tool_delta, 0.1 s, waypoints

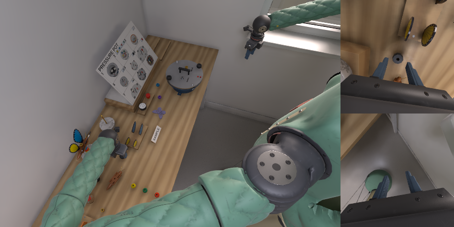R 446 896 926, 0 100 0, 71 1 71, 45. L -308 1022 351, 0 100 0, 95 0 -31, 48. Base. Camera 1073, -4 86 50, 100 4 0

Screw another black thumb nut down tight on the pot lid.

R500500500 L501500501500500501500 B500500500
